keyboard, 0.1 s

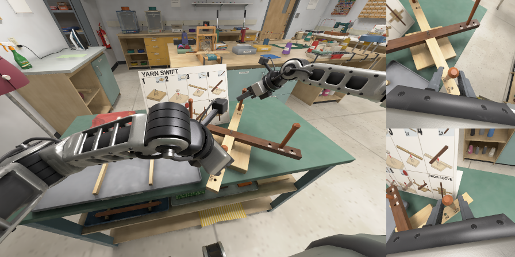R 224 290 526, -44 73 52, 76 0 65, 35. L 79 289 205, 55 78 32, 50 0 -86, 36. Base. Head -13 43. Camera 462, 0 68 74, 100 0 0

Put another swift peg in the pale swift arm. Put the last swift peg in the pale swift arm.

R> z7 L> z2
